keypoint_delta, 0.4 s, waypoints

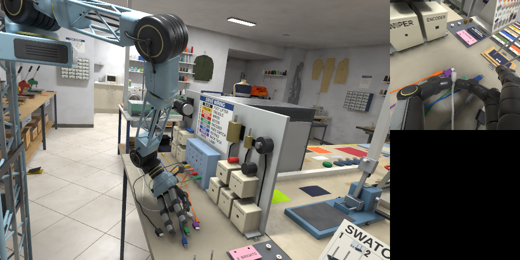R 24 505 740, 70 64 -33, -31 -15 -94, 4, tips 0 -18 160, 30 99 174, 0 10 160, -30 99 175. Base. Camera 565, 3 24 97, 99 -11 0

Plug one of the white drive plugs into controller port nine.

R501454512513493529523494536t500521485i500496502m500472480r500498501 B500500500
